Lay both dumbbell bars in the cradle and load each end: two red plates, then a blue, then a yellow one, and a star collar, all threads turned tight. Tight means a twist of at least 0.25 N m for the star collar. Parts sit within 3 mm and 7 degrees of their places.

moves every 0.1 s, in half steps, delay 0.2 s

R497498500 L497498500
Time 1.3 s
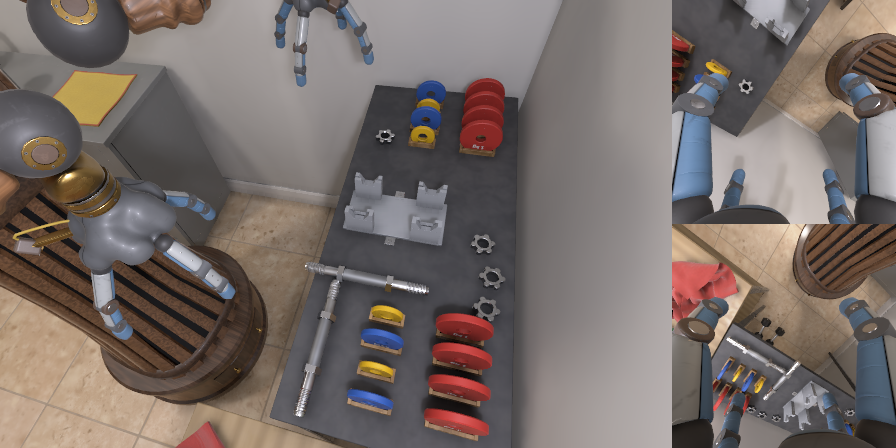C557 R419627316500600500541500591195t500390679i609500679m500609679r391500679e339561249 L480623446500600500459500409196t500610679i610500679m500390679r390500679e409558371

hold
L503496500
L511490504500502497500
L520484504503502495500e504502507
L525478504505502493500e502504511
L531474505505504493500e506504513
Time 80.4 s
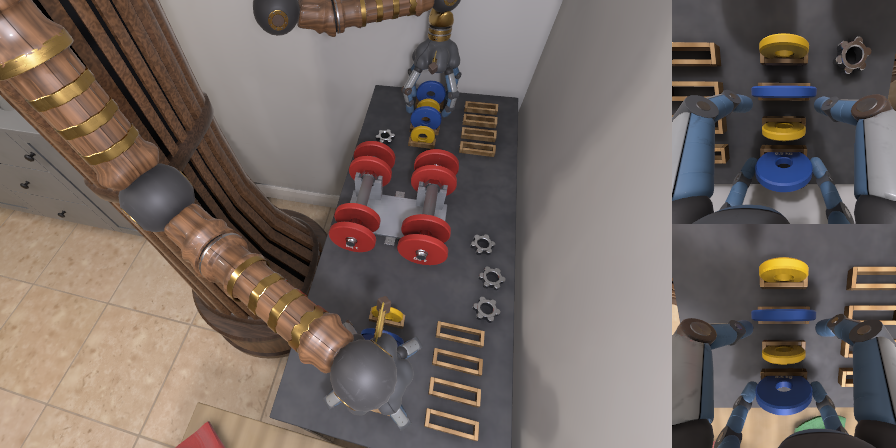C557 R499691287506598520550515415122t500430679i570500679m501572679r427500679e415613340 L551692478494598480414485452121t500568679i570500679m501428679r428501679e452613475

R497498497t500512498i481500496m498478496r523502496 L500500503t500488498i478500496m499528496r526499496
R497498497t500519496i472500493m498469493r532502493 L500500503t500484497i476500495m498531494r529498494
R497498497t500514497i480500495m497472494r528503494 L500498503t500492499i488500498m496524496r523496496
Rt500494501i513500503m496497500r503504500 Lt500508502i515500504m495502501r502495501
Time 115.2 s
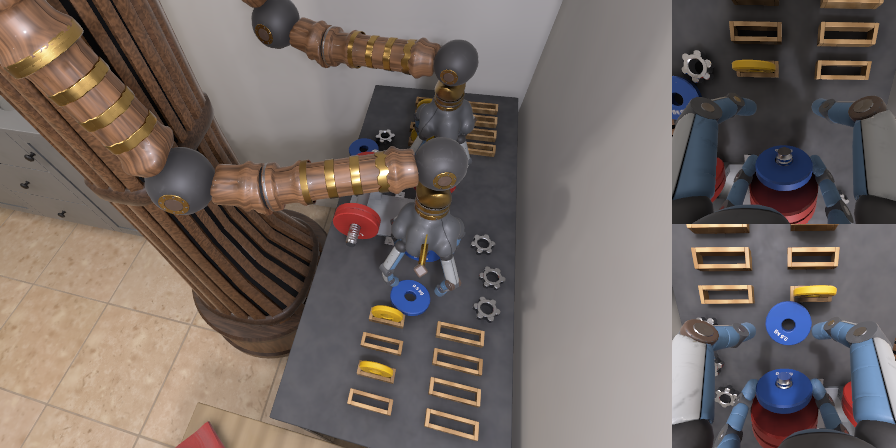C557 R526683339497599487451510587116t500432679i567500679m503568679r432498679e423612347 L548684420503599513586490550116t500568679i567500679m502432679r432502679e453612460

Rt500488500i513500500m469487496r512529497 Lt500513500i514500500m471511497r511471497
Rm473487497r511526497 Lm474510498r510474498
Rm474487496r511525496 Lm476510498r510476497
Rm476488496r511523496 Lm477508497r510477497
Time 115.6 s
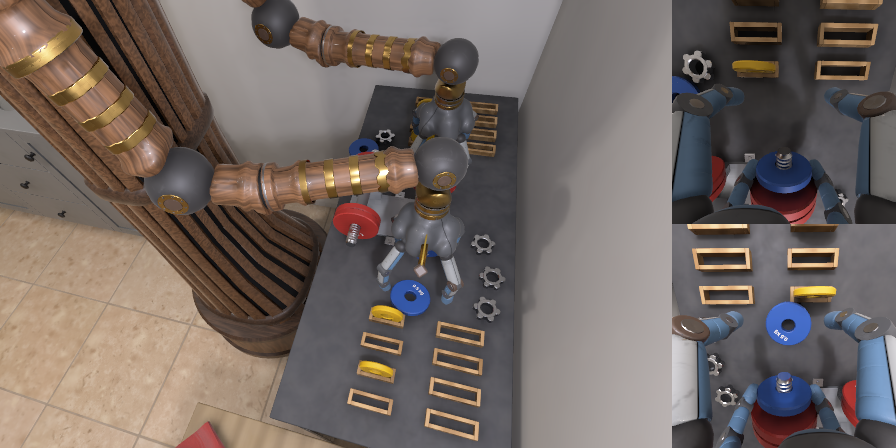C557 R526683338497599487451510587147t500412679i588500679m493578679r423506680e423612347 L548683420503599513586490550145t500588679i587500679m495424680r423494680e453612460

Rm477489497r510520497 Lm478507497r508480497
Rm479490497r509518497 Lm479505497r507482497
Rm481491498r508515498 Lm479504497r506484497
R499500508m483492498r507514498 Lm481502497r504486498
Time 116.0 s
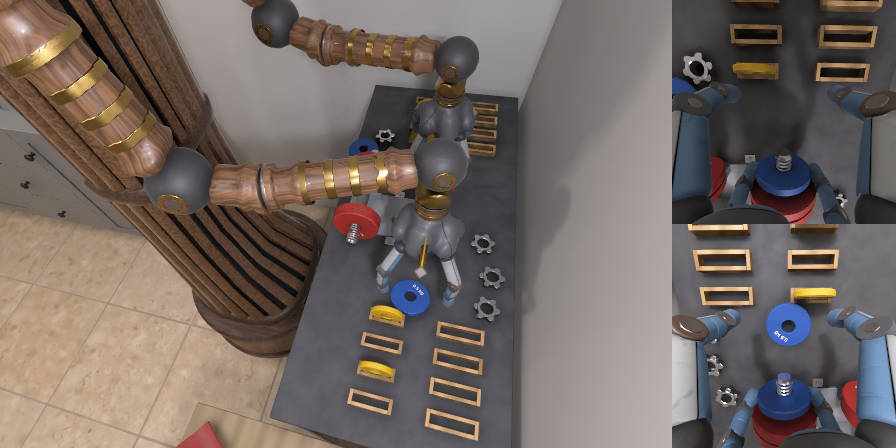C557 R525682338497599487451510586153t500410679i590500679m490582680r418512679e423612347 L548683421503599513586491550151t500590679i591500679m492420680r419489680e453612461

Rm484494498r505512499 Lm483500497r503488498
Rm485496498r504510499 Lm484498497r502489498
Rm487497498r502509499 Lm486496497r501491498
Rm488499498r501507499 Lm487494497r499492499
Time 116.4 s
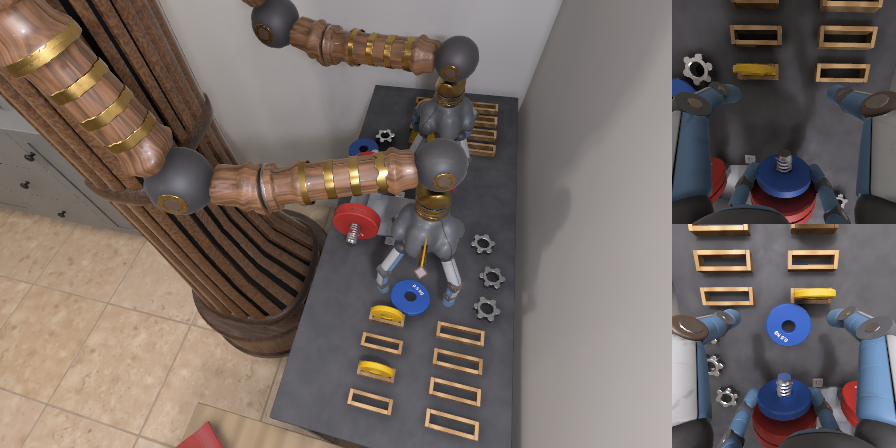C557 R526682338497599487451509586153t500410679i590500679m490583680r417512679e423612347 L548683421503599513586491550152t500590679i591500679m491419680r417489679e453612461

Rm490500498r499506499 Lm489493498r498494499
Rm491502498r498504499 Lm490491498r497495499
Rm492503498r497503499 Lm491490498r495497499
Rm494505499r496501499 Lm493488497r494498499
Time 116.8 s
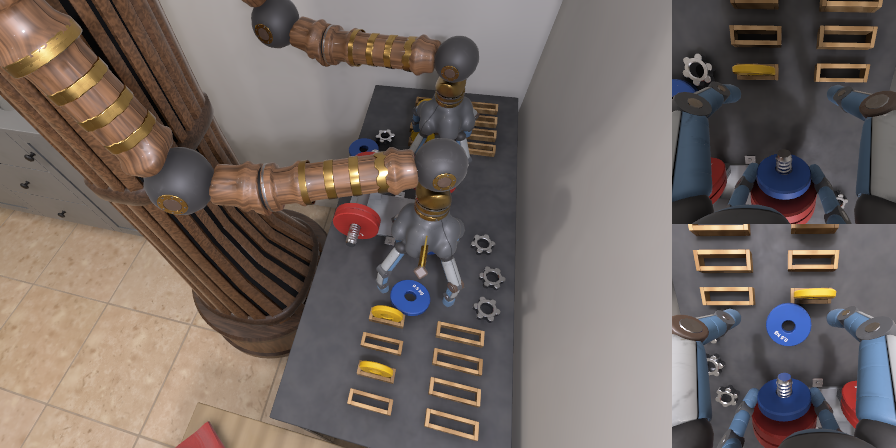C557 R526682338497599487451509586154t500410679i590500679m490583680r416512679e423612347 L548683421503599513586491550153t500590679i591500679m491418680r416489679e453612461

Rm495506499r495500499 Lm494487497r493500499
Rm496508499r494499499 Lm495485497r492500499
Rm497509498r493498499 Lm496485497r492501499
Rm498510498r494497499 Lm497486497r493501499
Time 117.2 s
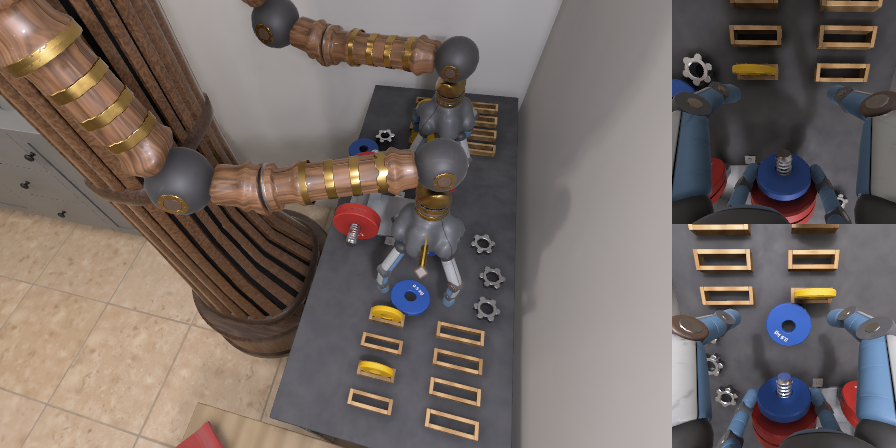C557 R526682338497599487450509586154t500410679i590500679m491583680r415510679e423612347 L548683421503599513586491550154t500590679i591500679m491417680r415490679e453612461

Rm499511498r495497499 Lm498490497r493502499
Rm500511498r496497500 Lm499494498r495503499
Rm501509498r498494500 Lm501500500r497503500
Rm502506499r501495501 Lm503503501r500505500
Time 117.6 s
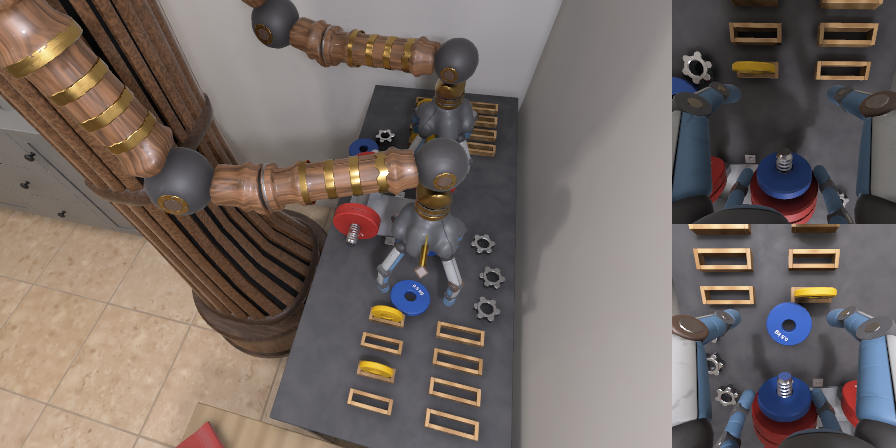C557 R526682338497599487450509586159t500410679i590500679m492588679r409506678e423612347 L548683420503599513586491550169t500590679i591500679m491401677r408494678e453612460

Rm503503500 Lm507506502r503504501
Rm503501500r503499500 Lm507508502
Rm505496501 Lm506507502r503501501
Rm504495501 Lr502500500
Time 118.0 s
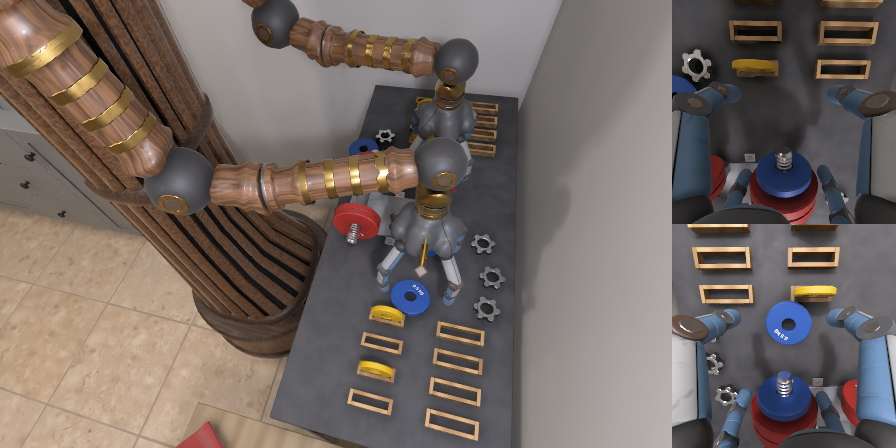C557 R526683339497599488451509586167t500410679i590500679m495597678r408501679e423612347 L548683419503599513586491550169t500591679i591500679m494402677r406499678e453612460

Rm503495501
hold
hold
R496486495t500502500i498500500m500497500r504499500 L500490506t500499500i498500500m500502500r503500500
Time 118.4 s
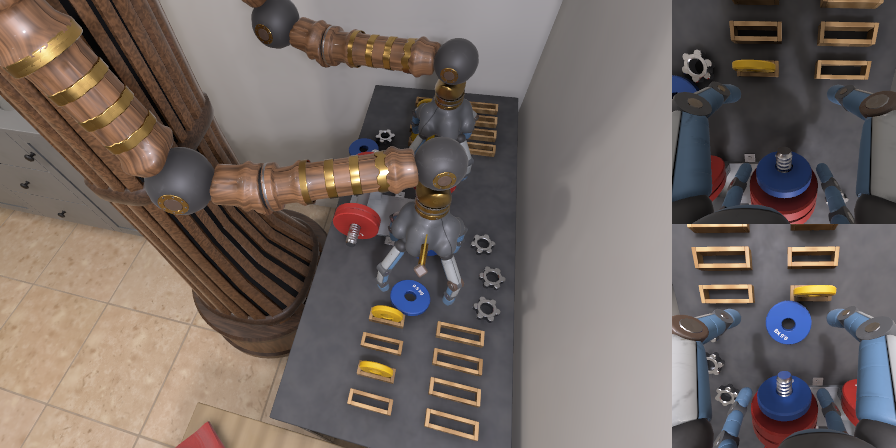C557 R526683339497599488451509587164t500409679i590500679m499593679r410501679e423612347 L548683420503599513586491550162t500591679i591500679m500409679r409500679e453612460

R494474490t500507500i493500500m500491500r509499500 L501478510t500493500i492500500m500508500r508500500
R485468473502500499500t500511500i489500500m500487500r513500500 L500466521t500489500i488500500m500511500r512500500
R470470454504500499500t500510500i489500500m500487500r513500500 L499462535498500501500t500490500i488500500m500511500r512500500
R452496430507500499500t500507500i489500500m500487500r513500500 L496482559494500502500t500493500i488500500m500511500r512500500
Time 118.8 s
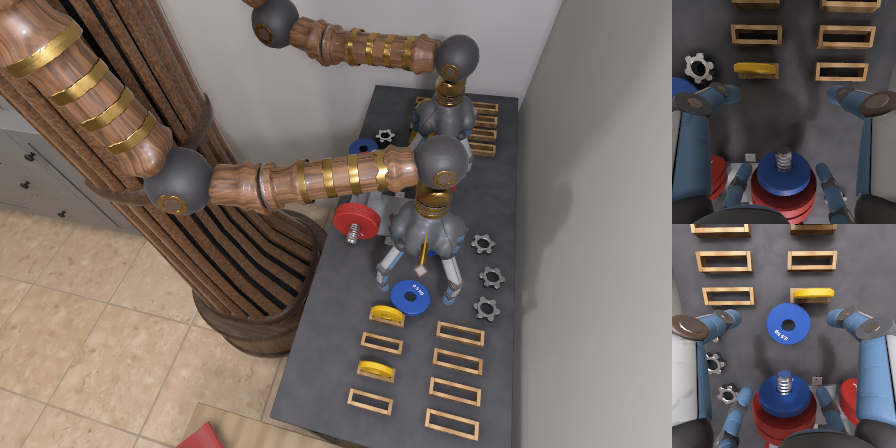C557 R525680337497599488451509587157t500412679i588500679m500589679r413500679e423612347 L548681421503599513586491550158t500589679i588500679m500412679r412500679e453613461

R438526414510500499500t500504500i489500500m500488500r511500500 L492510582491500502500t500496500i488500500m500512500r512500500
R430546405511500498500t500505500i490500500m500495500r505500500 L489530597491500502500t500495500i495500500m500510500r505500500
R434552406510500496500t500507500i495500500m500495500r504500500 L491538601491502502500t500493500i495500500m500505500r505500500
R447556427507500496500t500508500i497500500 L492544600491502502500t500492500i497500500m500503500r503500500
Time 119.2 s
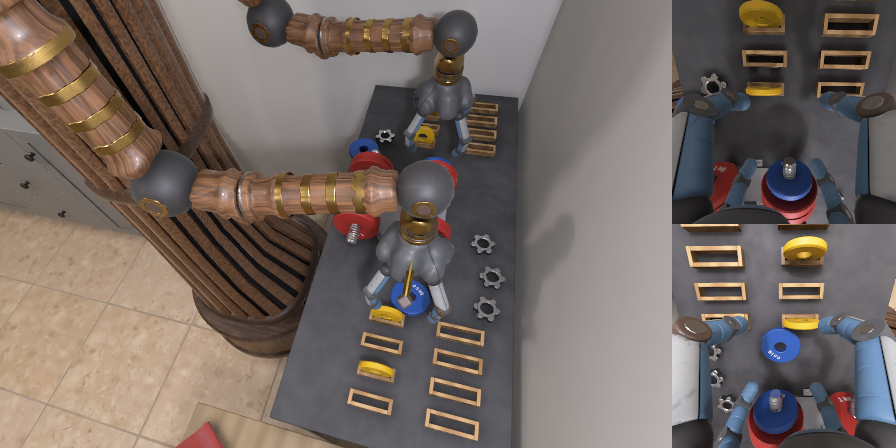C557 R516679324498600493451505587131t500422679i574500679m500573679r429500678e415614348 L547678433502600509586494550133t500578679i573500679m500426679r427500679e449614465

R465554454504500499500t500501500i494500499m500493500r506500500 L491544590491500502500t500499500i494500500m500505500r506500500
R483540478t500507500i484500498m500485499r515500499 L493544565493500501500t500494499i485500498m500515498r515500498
R495524494t500501500i499500500m500499500r501500500 L496544538t500499500i499500500m500501500r501500500
R497510500499500498500t500503500i504500500m500504500r496500500 L498534515t500497500i503500500r496500500
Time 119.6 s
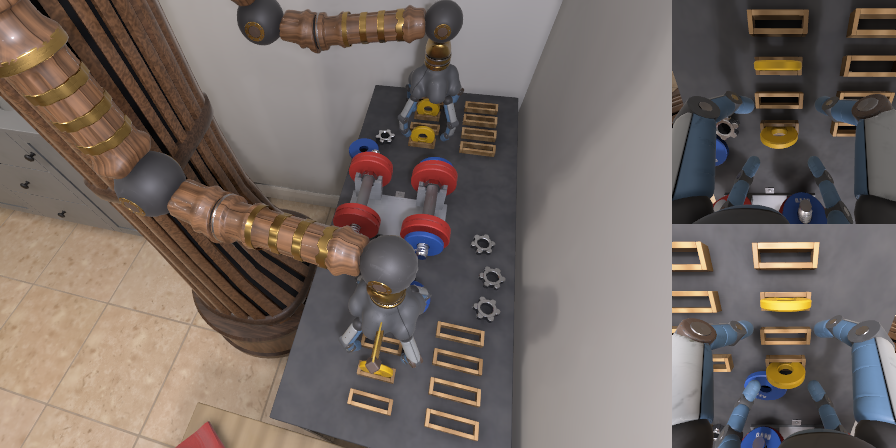C557 R505691308500600500451500587118t500430679i568500679m500568679r433500679e409615349 L546687453500600501587499550119t500571679i568500679m500432679r432500679e443615469

R498502501i508500501m500508501r491500501 L498520504
L497508500m500496500
Rm500502500r498500500
hold
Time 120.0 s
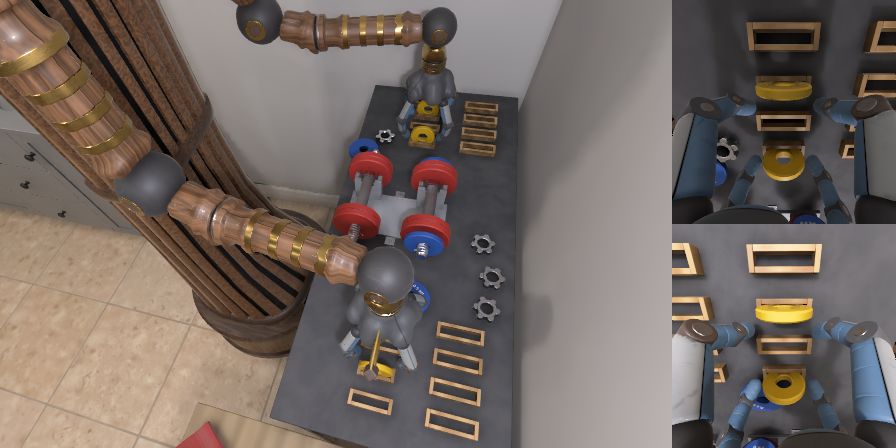C557 R504695307500600500451500587114t500432679i566500679m500566679r434500679e409615349 L546695458500600500587500549115t500568679i566500679m500434679r433500679e442615470

hold
R497502500t500503500i497500500m500497500r503500500 L499502498t500497500i497500500m500503500r503500500
R499504498t500508500i492500500m500491500r508500500 L499504496t500492500i492500500m500509500r508500500
Rt500512500i488500500m500488500r512500500 Lt500488500i488500500m500512500r512500500
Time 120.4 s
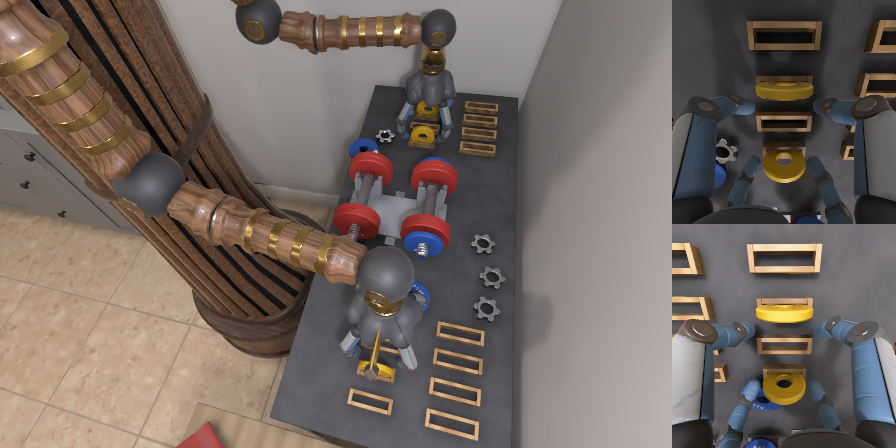C557 R504695307500600500451500587116t500433679i567500679m500568679r432500679e409615349 L545695458500600500587500549116t500568679i567500679m500432679r432500678e442615470

Rt500512500i488500500m500488500r512500500 Lt500488500i488500500m500512500r512500500
R498498501t500501500i497500500m500497500r502500500 L497498500t500499500i498500500m500502500r502500500
R498498504t500502498i494500498m499493498r506501498 Lt500499499i495500499m499507498r506499499
R498500504t500506497i488500496m499485496r514501496 L497500497t500494498i489500497m499514496r513499497
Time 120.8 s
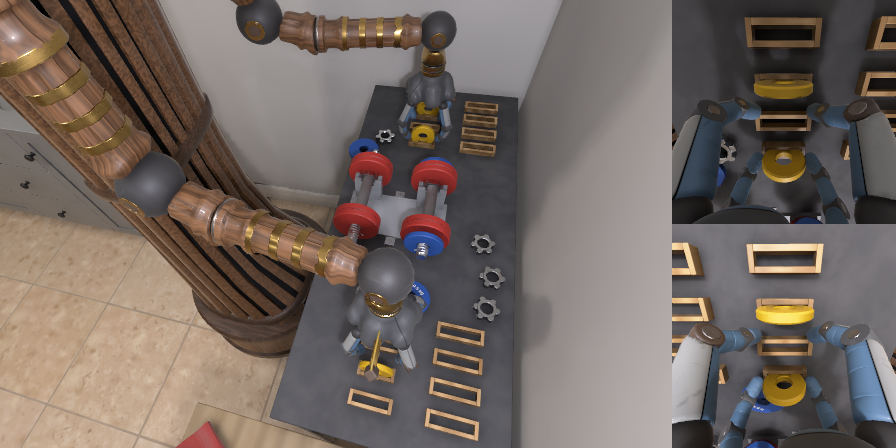C557 R504696307500600500451500587094t500445679i556500679m501558679r442499679e409615349 L545696457500600500587500549094t500555679i556500679m501442679r442501679e442615470

R498500504t500512497i483500495m499481495r519501495 Lt500489497i483500495m499520495r519499495
R500498503t500509498 L497498497
R500496503i494500498 Li493500498m497516496
Rt500499500i501500500m495488497r511505497 Lt500501500i500500501m496512497r511495497
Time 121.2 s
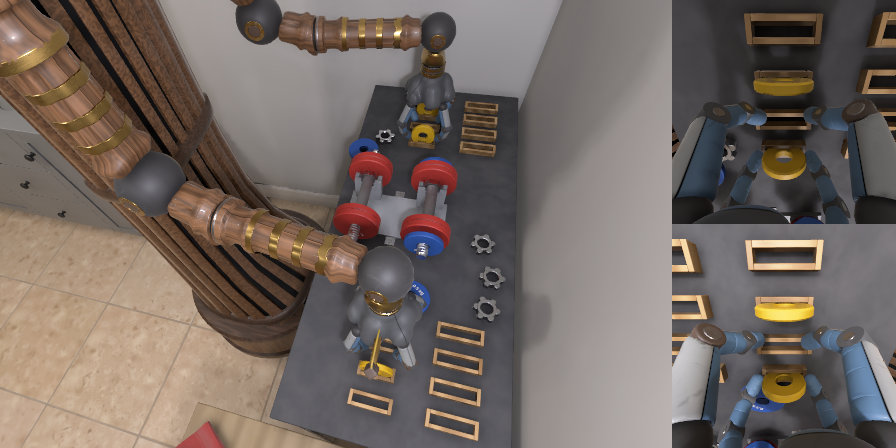C557 R505696308500600500450500587082t500452676i543500675m504554678r446496677e409615349 L545696457500600500587500549083t500549676i544500675m504446678r446504678e442615470

Rt500493504i513500505m495499502r500505502 L498496501t500503501i505500502m495509498r508495498
Rt500493503 Lt500505501i507500502m495506498r506495499
Rm494498501r501506502 Lt500504501i507500501m495505498r504495499
R498500501m493496500r504507501 Lt500503501i505500501m495504499r504495499
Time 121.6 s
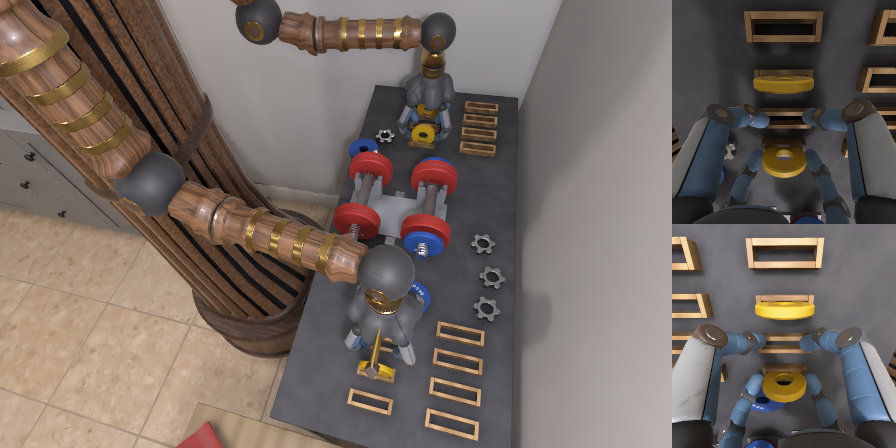C557 R505696308500600500451500587085t500450678i546500677m504555679r446496678e409615349 L545696456500600500587500549082t500549676i543500676m505447678r447505677e442615470

R498500501m493495499r505507500 Lt500499500i499500500m496509498r508495498
R498494501m493494499r507506499 L498492501t500496499i494500498m496513497r513495497
R498488501m494493498r508507498 L498486501t500494498i492500497m496515496r514496496
R498476501m494492498r509507498 L498474501t500496499i494500498m496514496
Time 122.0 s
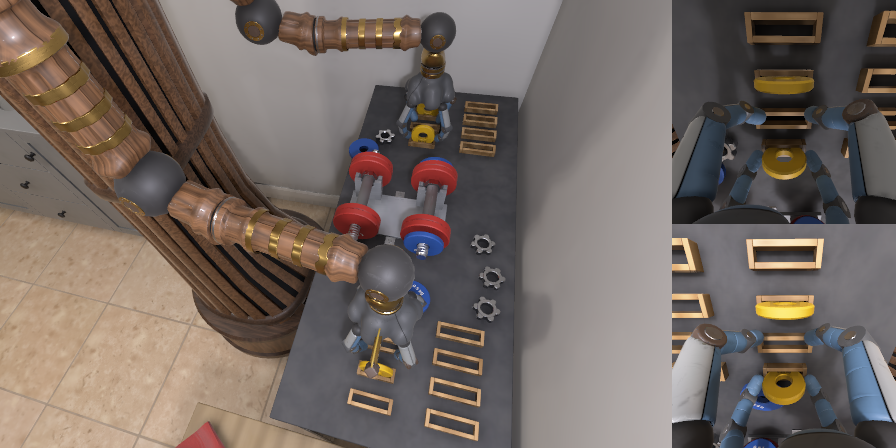C557 R505695308500600500451500587089t500447678i552500679m502556680r443498681e409615349 L545696456500600500587500549086t500551677i547500676m504446678r446504678e442615470

R497464503m493491498 L497462500t500499500i499500500m495511497r511495497
R500454506m493490497r510507497 L497456497t500503501i504500502m494508498r508494499
R506452510m493489497r511507496 L501454489t500505501i506500502m494505499r505494499
R525460529m493488497r512508496 L510458462t500505501i507500502m494503499r503494499
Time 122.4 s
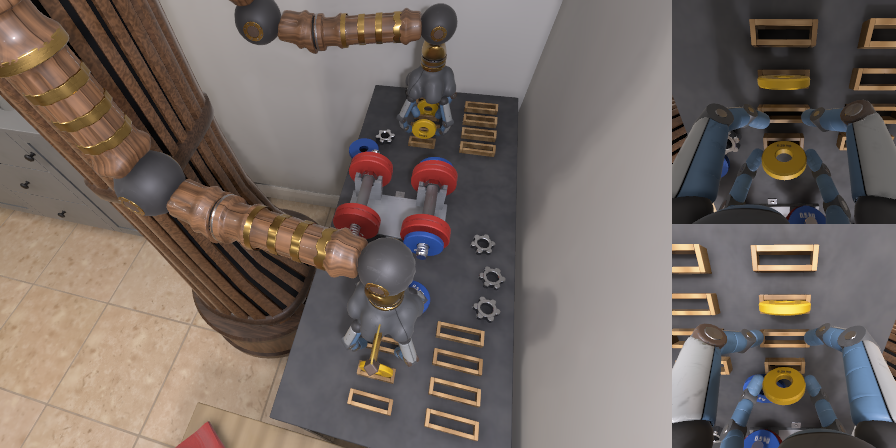C557 R505690308501600500451501587090t500447678i552500679m501557680r443499680e408615349 L545690456500600500587499549079t500547676i541500674m506449677r448506677e441615470

R545470551m492487497r512508496 L514470434t500504501i506500501m494502499r503494499
R562482568r513508497 L520482411t500500501i501500500m495506498r507495498
R567490574m492486496r513509496 L519492401t500496499i494500498m495512497r512495497
R556500570m491485496r514509496 L513500412t500494498i491500497m496514496r514496496
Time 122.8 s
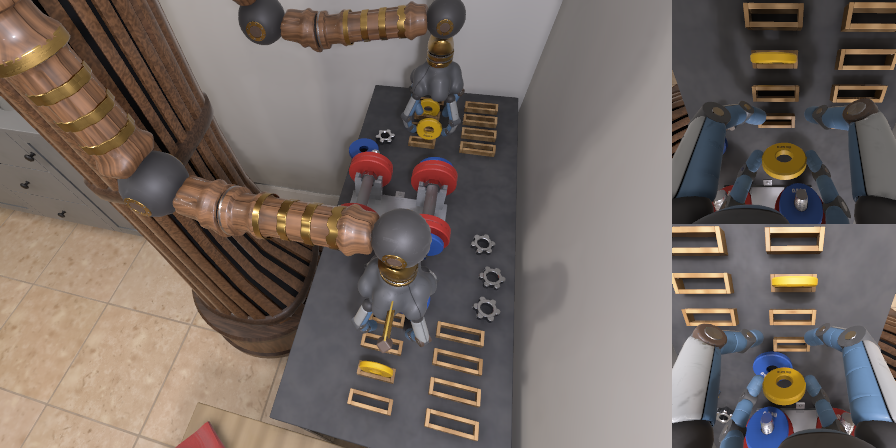C557 R512682316500600499451501587089t500447678i552500679m502556680r444498679e411615348 L547683446500600501587499550087t500553677i548500676m504446677r446504678e444615469

R539506559m491484495r515509496 L504506432i493500498
R519506539 L497506457497500500500t500499500i498500500m495511497r511495497
R506504522m490483495r516510496 L494506478t500502501i503500502m494508499r508494499
R499502508 L496502493t500504501i505500502m494506499r506494499
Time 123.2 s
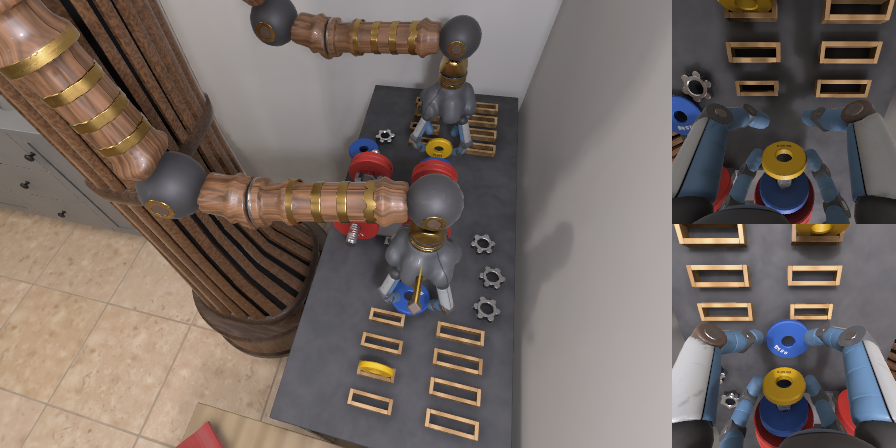C557 R524684331500600499451501587088t500447678i552500679m502555679r444498679e420613346 L550684428500600501587500549079t500547676i541500674m506449677r448506677e452613464

Rm490483495r517511495 Lt500504501i506500502m494504500r504494500
Rm489482495r518511495 L498498501t500504501i506500501m494504499r503494499
Lt500502501i503500501r504494499
Rm488481495r519512495 Lt500499500i499500499m495508498r508495498
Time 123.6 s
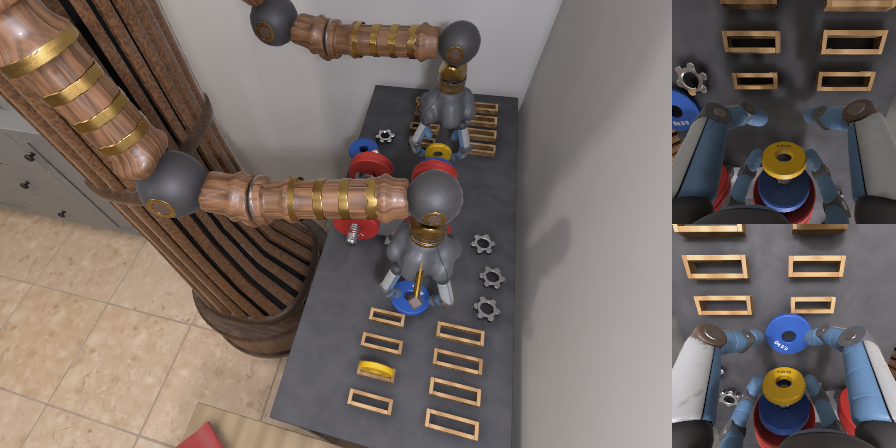C557 R524684332500600500451501587088t500447678i552500679m502555679r444498679e420613346 L550685427500600500587500550085t500552677i546500676m505447678r446505678e452613464

Rr520512495 Lt500496499i495500498m495511497r512495497
Rm488480495 Lt500495499i493500498m496513497r513496497
Rm487480494r521513494 L497496500t500497499i496500499m495512497
R498498501503500500500m487479494 L496498498t500500499i499500500m495510497r510495497
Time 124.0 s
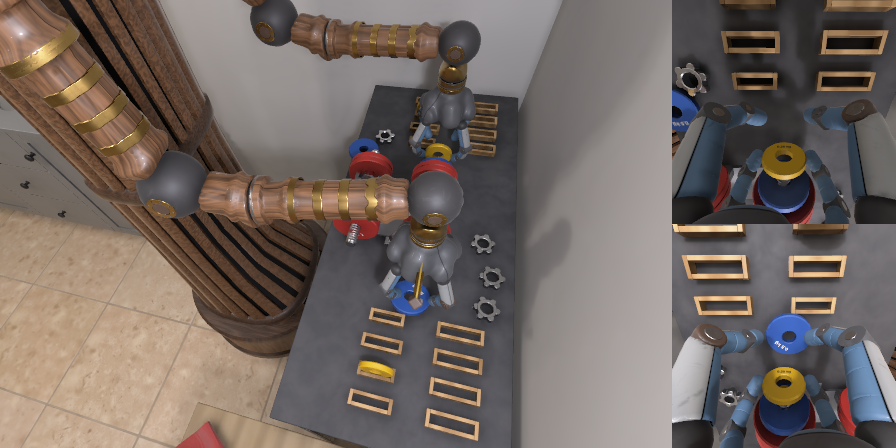C557 R524684332500600500451500587088t500447678i552500679m502555679r445498679e420613346 L550685427500600500587500550083t500550677i545500675m505447678r447505678e452613464

R498498501506500498500r522514494 L496498495500498500500t500503500i504500501m494506498r506494498
R497498503507500496500m486478493 L495498494t500504503i510500504m495499502r500495502
R497498505507500499500r523514493 L496498493
R498498507m486477493r523515493 L495498491m494500502r501494502
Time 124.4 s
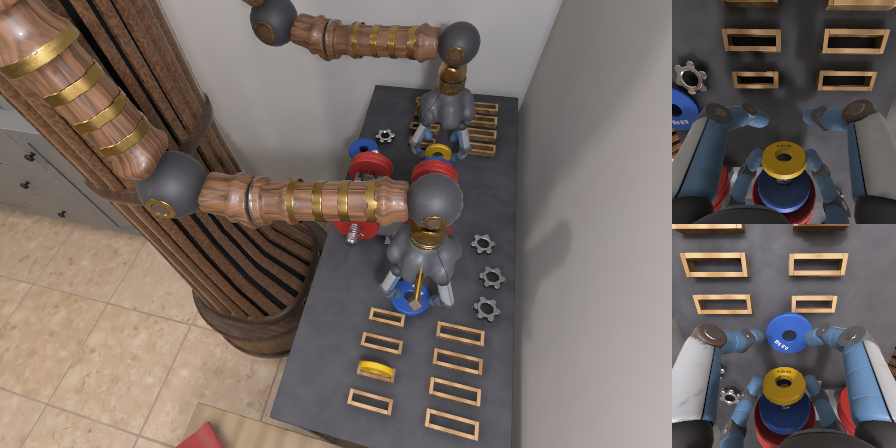C557 R524685332501600502451499587088t500447678i552500679m502555679r445498679e420613346 L549685426500600500586500550082t500550676i544500675m506448677r447506677e452613464

R501496510m485476493 L494498490500498500500m493503500r504493500
R502496514502500499500r524515492 L494498487m493504499r505493499
R502496514m485475492r524516492 L493498483m494506499r506493499
R500498516m484475492r525516492 L493496483m494507498r507493498
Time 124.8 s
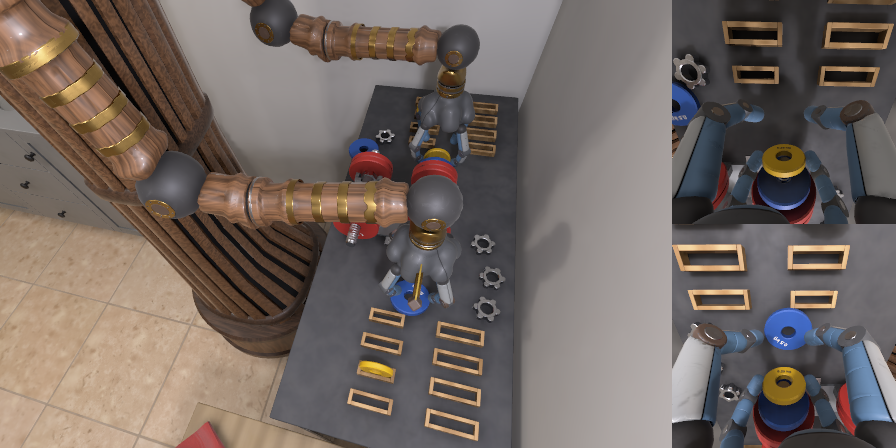C557 R524685334501600504451497587088t500447678i552500679m502555679r445498679e420613346 L549685424500600501586500551089t500552679i552500679m502443680r443502680e452613463

R501498513r525516491 L492496485m494508498r508493498
R499496508m483475491r526517491 L494496490m494508498r509492498
L496496493m493508498r509491498
Rm482474491r527518491 Lm492508498r509490497
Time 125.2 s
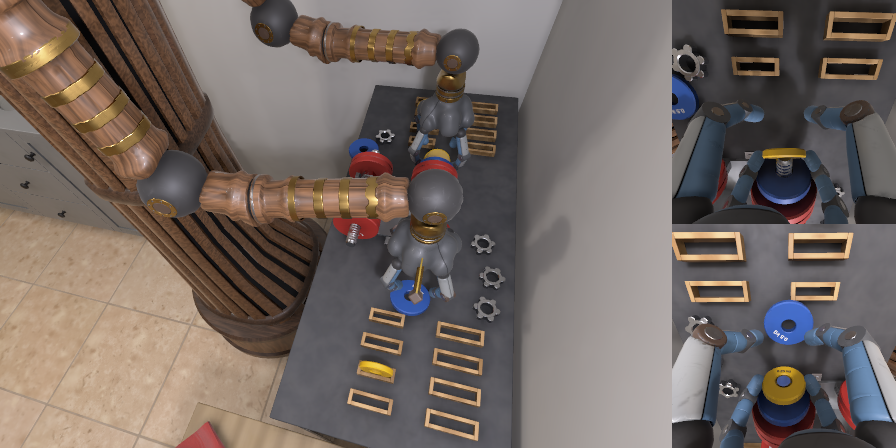C557 R525685336501600505451497587087t500447678i552500679m502554679r445498679e420613347 L548685421500600501586500551088t500552679i552500679m502445680r444503680e452613463

Rr527518490 Lr509489497
Rm482474490 Lm491509497r509489497
Rm481473490r528519489 Lr510488497
R500496503 Lm490510497
R500496506r529519489 Lr510487496
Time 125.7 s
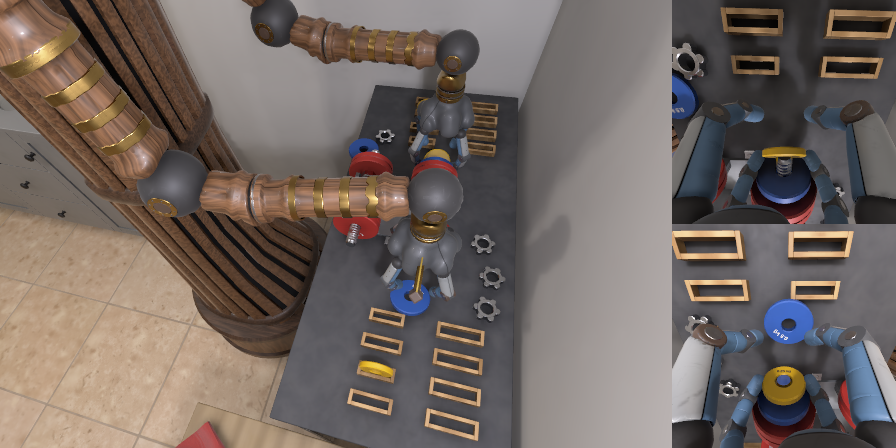C557 R525685337501600504451497587087t500447678i552500679m502554679r445498679e420613347 L548686421500600501586500551087t500552679i552500679m502445679r445503679e452613463

R498496507m480472489r529520489 Lm489510497r511486496
R500496506 Lm489511497
R498496504r530521488 Lm488511497r512485496
Rm479471488
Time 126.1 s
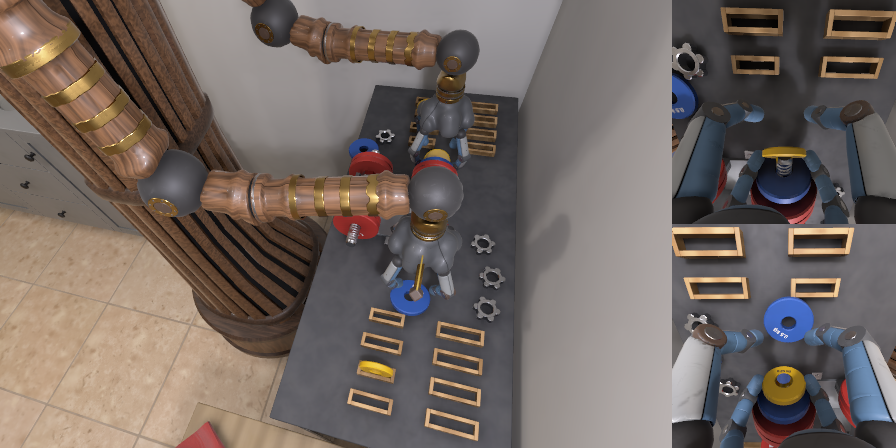C557 R525685338501600504451497587087t500447678i552500679m502554679r445498679e420613347 L548686421500600501586500551087t500552679i552500679m502446679r445503679e452613463

Rr531521488 Lm487512496r513484496
hold
Rt500497500i504500500m478474488r528522488 Lm487513496r514483496
Rt500491501i509500500m477480490r522523490 Lm486513496r514483495
Rt500486500i514500500m477487491r515523491 Lr514482495
Rt500483500i517500500m477494493r507524493 Lm485514496r515482495
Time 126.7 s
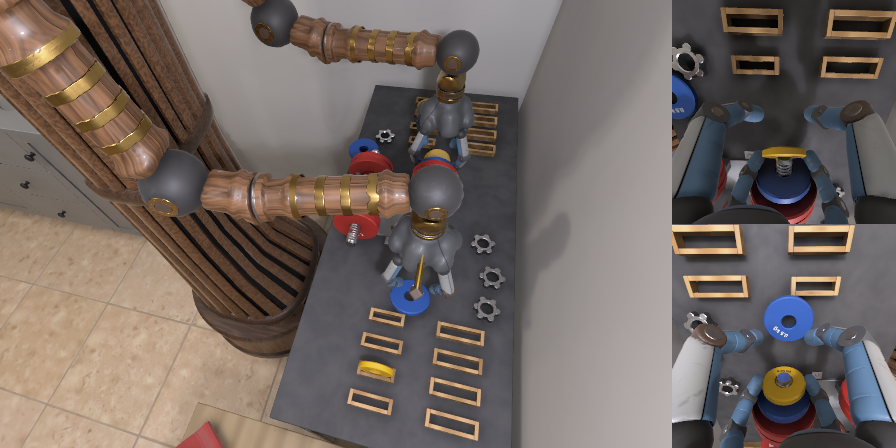C557 R525685338501600504451497587088t500447678i553500679m502555679r445498679e420613347 L548686421500600501586499551087t500552679i552500679m502446679r445503679e452613463

Rt500483500i517500500m479499495r501522494 Lr515481495
Rt500489500i512500500m482500497r500520496 Lm484515495r516481495
Rm483500497r501517496 Lr516481494
Rm489499498r502513498 Lr517480494
